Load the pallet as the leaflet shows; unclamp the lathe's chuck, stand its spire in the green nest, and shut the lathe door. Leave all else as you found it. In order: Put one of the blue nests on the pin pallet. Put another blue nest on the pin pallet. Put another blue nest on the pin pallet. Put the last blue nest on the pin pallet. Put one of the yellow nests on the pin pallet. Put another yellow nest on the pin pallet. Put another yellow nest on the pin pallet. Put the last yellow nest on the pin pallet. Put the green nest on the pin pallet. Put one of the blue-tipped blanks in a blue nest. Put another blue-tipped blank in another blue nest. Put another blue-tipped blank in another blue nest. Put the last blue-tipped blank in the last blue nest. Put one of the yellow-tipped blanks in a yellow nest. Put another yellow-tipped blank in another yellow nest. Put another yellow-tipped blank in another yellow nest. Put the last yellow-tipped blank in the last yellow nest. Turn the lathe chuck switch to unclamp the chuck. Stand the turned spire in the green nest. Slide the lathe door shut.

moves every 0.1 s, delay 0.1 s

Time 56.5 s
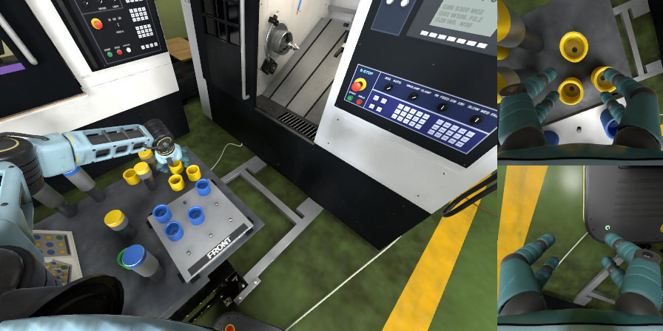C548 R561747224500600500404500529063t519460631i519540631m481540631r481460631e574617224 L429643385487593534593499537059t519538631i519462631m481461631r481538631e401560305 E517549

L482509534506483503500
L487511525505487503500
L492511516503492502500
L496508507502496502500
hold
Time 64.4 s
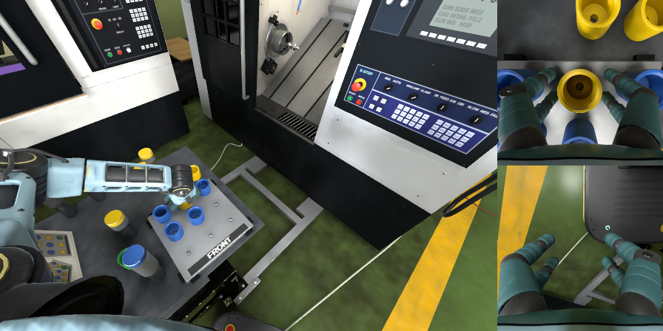C548 R561747225500600500404500529063t519460631i519540631m481540631r481460631e574617224 L441659353474592529575500567060t518538631i519462631m481462631r481538631e401565303 E517549

L500461506499506499500
L501455513498512498500
L501461520497517498500
L501474525496521498500
L501487527495523498500
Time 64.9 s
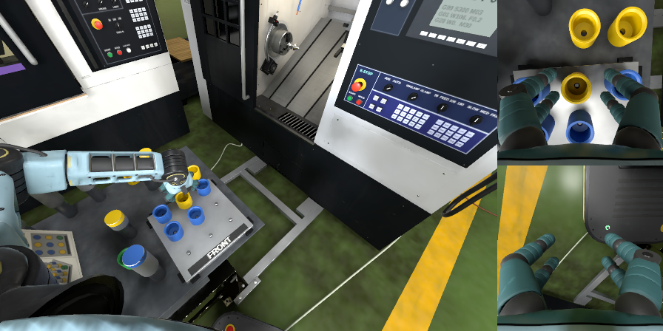C548 R561747225500600500404500529063t519460631i519540631m481540631r481460631e574617224 L441645356479593530581500559060t518538631i519462631m481462631r481538631e397560301 E517549

L501495528495524497500
L501498528495524497500
L501500528496524498500
L501501528496524498500
L502502528496524499500e514499514
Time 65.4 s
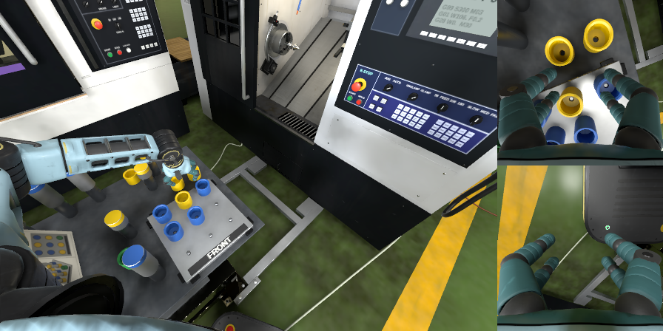C548 R561747225500600500404500529063t519460631i519540631m481540631r481460631e574617224 L441643368491596527596500530060t518538631i519462631m481462631r481538631e398559302 E517549

L501502528495524499500
L501503528495525500500
L501504528495524500500
L501506527495524500500
L502507524496522501500
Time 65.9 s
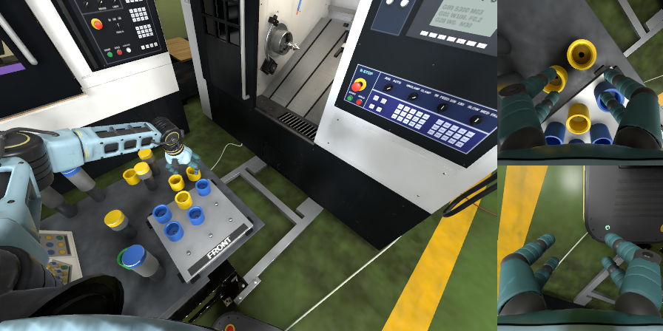C548 R561747225500600500404500529063t519460631i519540631m481540631r481460631e574617224 L442644378500598522600500499060t518538631i519462631m481462631r481538631e404560308 E517549

L502508521497519501500
L502510516498515501500
L501512511499510501500
hold
L500505501500503500500
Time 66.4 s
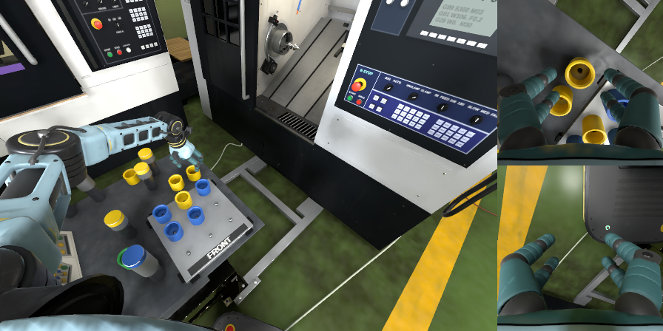C548 R561747224500600500404500529063t519460631i519540631m481540631r481460631e574617224 L442648387505599515596500471060t518538631i519462631m481462631r481538631e414564314 E517549

L500501499500501500500
hold
hold
hold
L501506499
L501513499
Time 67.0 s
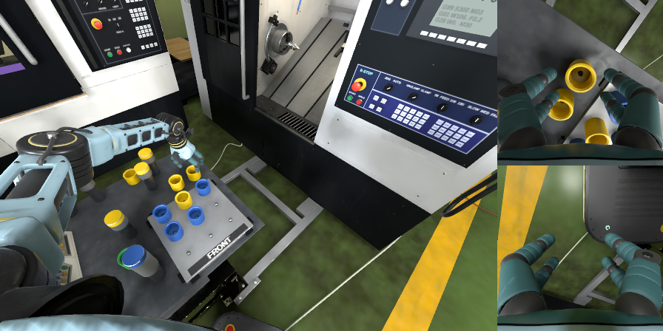C548 R561747224500600500404500529063t519460631i519540631m481540631r481460631e574617224 L442650388505599514595500469060t518538631i519462631m481462631r481538631e416565314 E517549

L501523499500500501500
L501528499
L501528499
L501523499
L501514499
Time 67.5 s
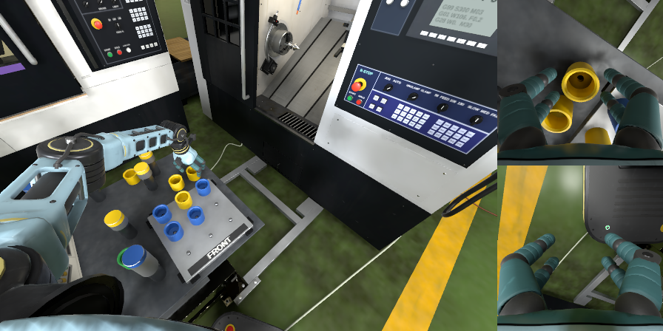C548 R561747224500600500404500529063t519460631i519540631m481540631r481460631e574617224 L443657388504599514595500469060t518538631i519462631m481462631r481538631e420569315 E517549

L500507498
L500502499501500500500
hold
L500499499
hold
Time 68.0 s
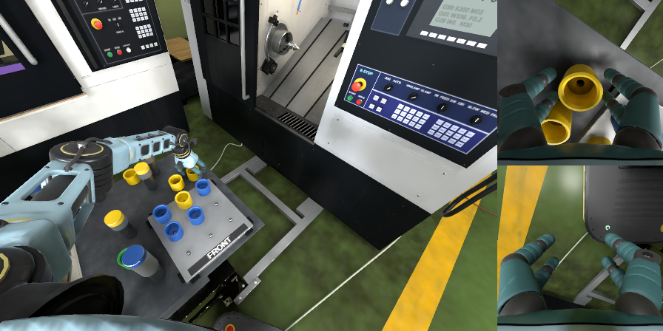C548 R561747224500600500404500529063t519460631i519540631m481540631r481460631e574617224 L443662388504599514595500469060t518538631i519462631m481462631r481538631e422572315 E517549

Lt500488500i500512500m500512500r500488500
hold
Lt500488500i500512500m500512500r500488500
Lt500488500i500512500m500512500r500488500
Lt500497499i500504499m500505499r500495499
Lt500493497i500511497m500513496r500487496
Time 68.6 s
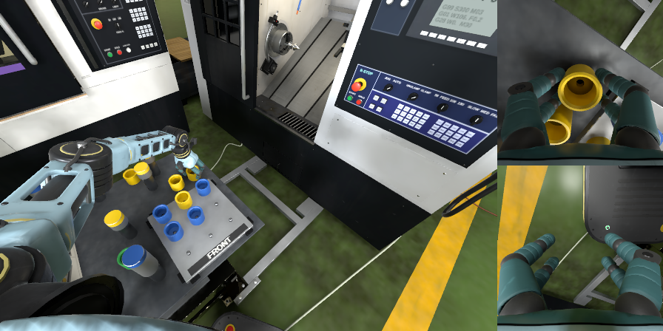C548 R561747224500600500404500529063t519460631i519540631m481540631r481460631e574617224 L443662388504599514595500469037t518526632i519473631m481472632r481528632e422572315 E517549

Lt500491496i500516495m500518494r500484494
Li500515495m500517495r500484495
Li500514496
hold
hold
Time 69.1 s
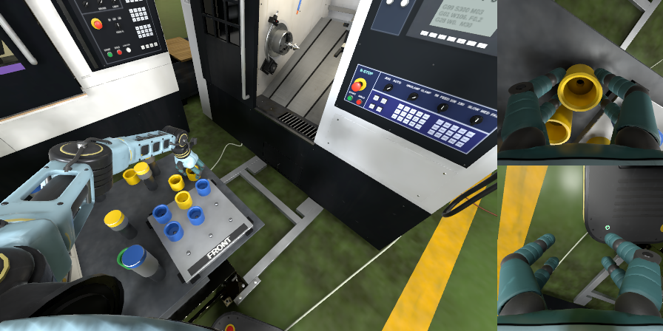C548 R561747224500600500404500529063t519460631i519540631m481540631r481460631e574617224 L443662388504599514595500469035t519525630i519474631m481473631r481527631e422572315 E517549

hold
L501488499
L501475498
L503458496
L506448490500499500500
L516448478500498500500t500490498i500516495m500518495r500482495
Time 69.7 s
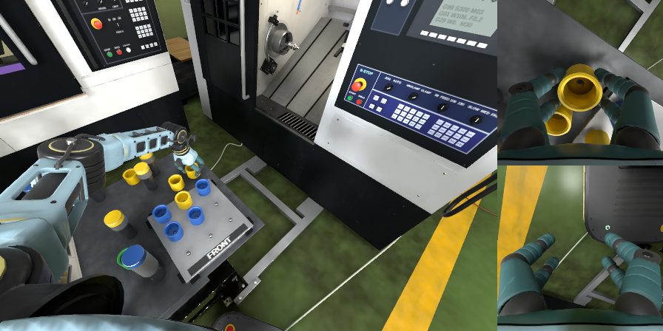C548 R561747224500600500404500529063t519460631i519540631m481540631r481460631e574617223 L443657388504599515595500469035t519525630i519474631m481473631r481527631e418568314 E517549

L525455465499496500500t500489497i500519494m500521493r500480494
L534467454499495500500t500487496i500521493m500523492r500478493
L539478448499495501500
L542489445498495501500
L543496444498495500500e496495498
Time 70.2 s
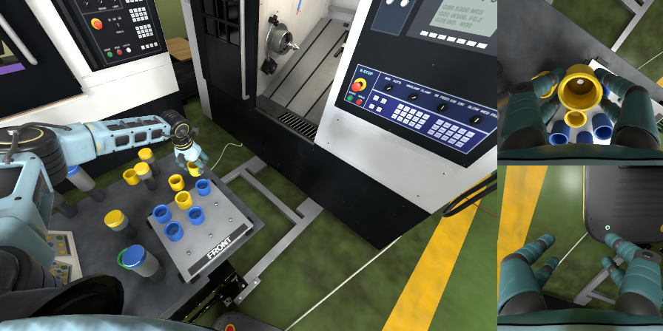C548 R561747224500600500404500529063t519460631i519540631m481540631r481460631e574617224 L452640376503599515596501474034t519525630i519475631m481473631r481527631e407559310 E517549

L541505445498495500500
L539512448499495500500
L531523458499496500500
L522530470499497500500
L512531482
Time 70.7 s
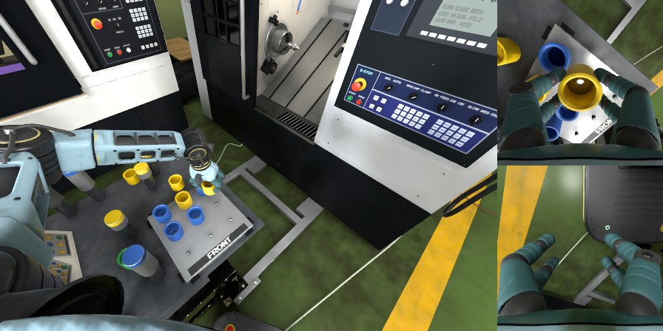C548 R561747225500600500404500529063t519460631i519540631m481540631r481460631e574617224 L468642355501599515598502480034t519525630i519475631m481473631r481527631e407559310 E517549

L506526491
L503516495
L501508498
hold
hold
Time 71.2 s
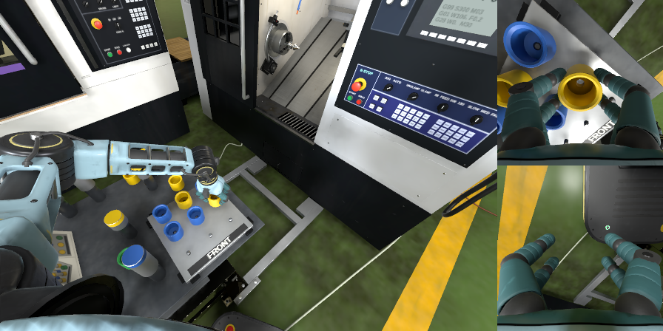C548 R561747224500600500404500529063t519460631i519540631m481540631r481460631e574617224 L471652351501599514598502482034t519525630i519475631m481473631r481527631e410563311 E517549

hold
L500503499
L499507499500500499500
L499511499
L499512499
L500512499
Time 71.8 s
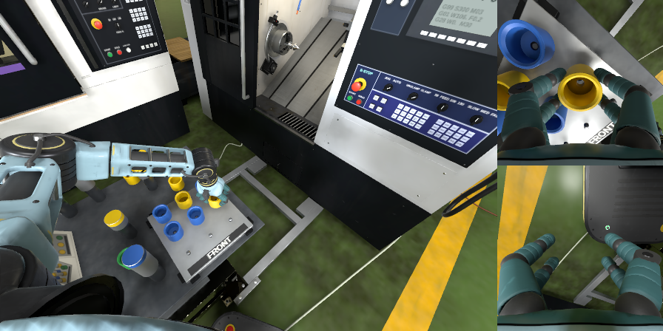C548 R561747225500600500404500529063t519460631i519540631m481540631r481460631e574617224 L471654351502599514598501482034t519525630i519475631m481473631r481527631e410564311 E517549

L500511499
L500508499
hold
hold
hold
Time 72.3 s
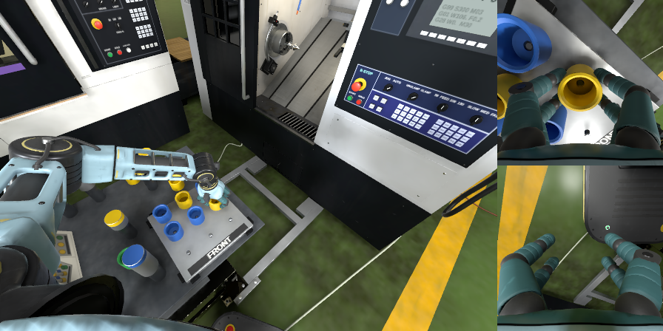C548 R561747225500600500404500529063t519460631i519540631m481540631r481460631e574617224 L471658351502599514598501482034t519525630i519475631m481473631r481527631e412566312 E517549

hold
L501499499t500494499i500511497m500512497r500488497
L501498499t500499500i500499500m500499500r500499500
Lt500502500i500498500m500498500r500502500
Lt500504500i500496500m500496500r500504500
Lt500511500i500490500m500491500r500511500
Lt500512500i500488500m500489500r500511500
Lt500508500i500492500m500493500r500507500
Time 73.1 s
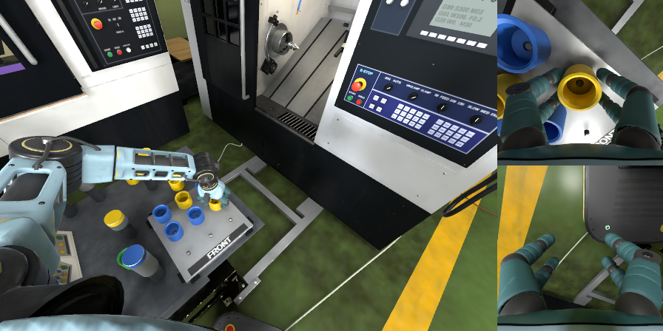C548 R561747225500600500404500529063t519460631i519540631m481540631r481460631e574617224 L471658351502599514598501482044t519530630i519470631m481468631r481531631e412566312 E517549

Lm500497500
L499493499
L499482499m500501500
L494470503499499500500
L484461509499497500500
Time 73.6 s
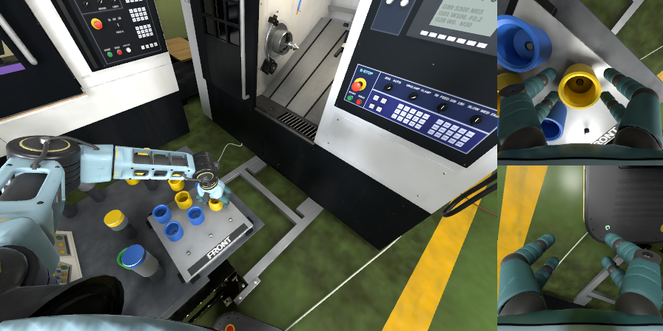C548 R561747224500600500404500529063t519460631i519540631m481540631r481460631e574617224 L471656351502599514598501482060t519538630i519462631m481461631r481538631e411565311 E517549

L470463517497494501500
L456474525496492501500e484485491
L445487530495491501500e487489492
L441495534495490500500
L439500534495490500500
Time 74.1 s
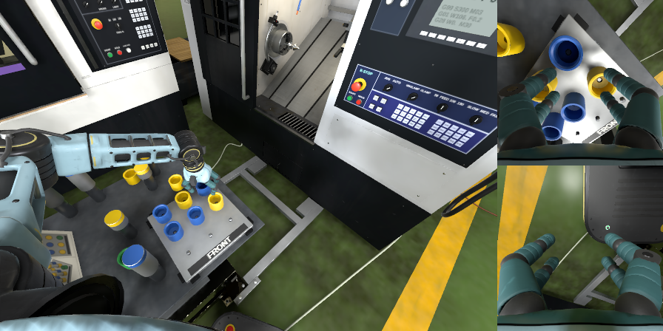C548 R561747225500600500404500529063t519460631i519540631m481540631r481460631e573617224 L459645358501600510599500489060t519538630i519462631m481462631r481538631e404559308 E517549

L439502534495489500500
L443505532495490500500
L449508528496491501500
L460511522497493501500
L472512515498495501500
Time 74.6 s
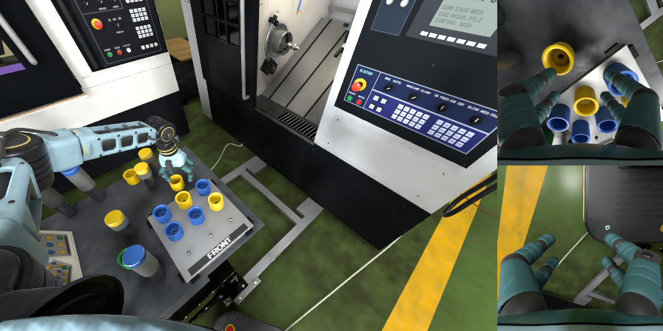C548 R561747225500600500404500529063t519460631i519540631m481540631r481460631e573617224 L437646370501600503600499502060t519538630i519462631m481462631r481538631e404560308 E517549

L483511508
hold
L497503500
hold
hold
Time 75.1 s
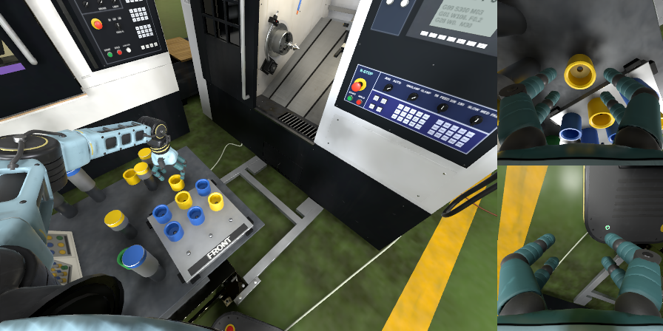C548 R561747224500600500404500529063t519460631i519540631m481540631r481460631e573617224 L428650375500600500600500508060t519538630i519462631m481462631r481538631e407563309 E517549

hold
hold
hold
L501499499
L502499499
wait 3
L500505498
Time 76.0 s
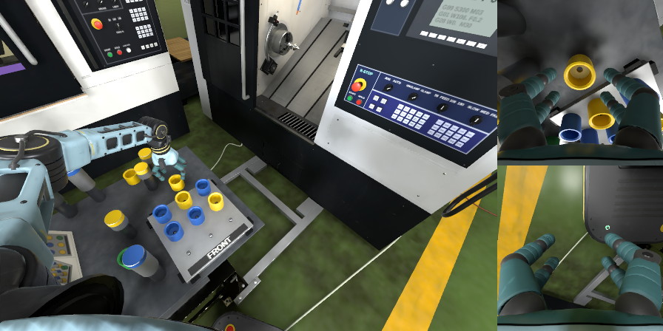C548 R561747224500600500404500529063t519460631i519540631m481540631r481460631e573617224 L428650376500600500600500508060t519538630i519462631m481462631r481538631e407563309 E517549

L500513497
L500522497
L500527498
L500527498
L501522499
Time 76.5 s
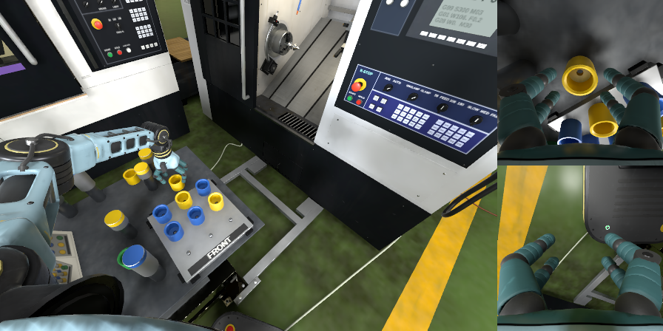C548 R561747225500600500404500529063t519460631i519540631m481540631r481460631e573617224 L428655375500600500600500507060t519538630i519462631m481462631r481538631e409565310 E517549

L500514499
hold
hold
hold
hold
